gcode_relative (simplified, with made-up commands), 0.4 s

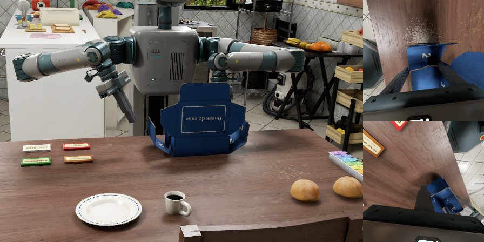R 580 -249 128, 17 45 -88, -68 70 23, 0. L 564 100 63, 27 0 -96, 96 8 27, 102. Base. Camera 2173 -564 672, -90 28 -32, 28 96 5

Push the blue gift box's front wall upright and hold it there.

T1 G91 G1 X2.9 Y2.4 Z-30.6 A0.9 B0.5 C-1.0 S0.0
T2 G91 G1 X0.0 Y0.0 Z0.0 A0.0 B0.0 C0.0 S100.0
